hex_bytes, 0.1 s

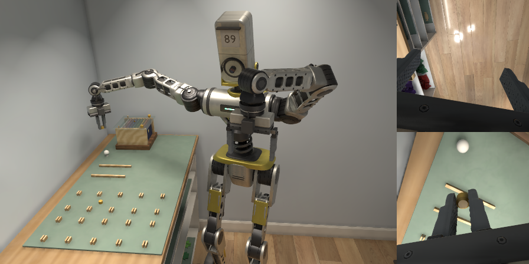R -546 647 1553, 0 100 0, 83 0 56, 17. L 132 429 794, 0 100 0, 90 0 -44, 110. Base. Camera 860, -2 41 91, 100 4 0

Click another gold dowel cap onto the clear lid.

800800800800800800FEE8008008008008008000007FE800769
